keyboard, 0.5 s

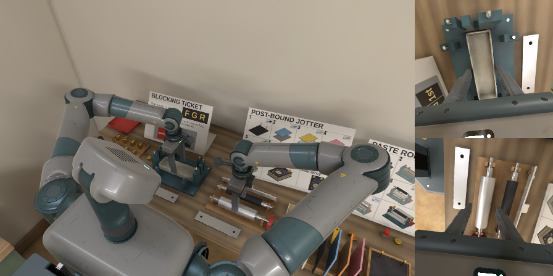R 100 904 611, 0 100 -1, 46 1 89, 60. L -147 938 828, 0 100 -1, -45 0 -89, 63. Base. Camera 992, -1 68 73, 100 2 0

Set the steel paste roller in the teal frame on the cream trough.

R> f35 i1 L> a71 r73 w24 q8
